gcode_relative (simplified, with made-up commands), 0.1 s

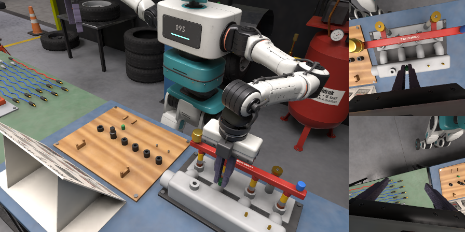R 349 -460 308, 0 0 -100, 26 97 0, 128. L 490 460 133, 0 -1 -100, -13 99 -1, 11. Base. Camera 897 636 651, -61 -53 -60, -67 74 4

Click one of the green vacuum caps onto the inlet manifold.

T2 G91 G1 X0.1 Y24.3 Z2.8 A0.0 B0.0 C0.0 S0.0
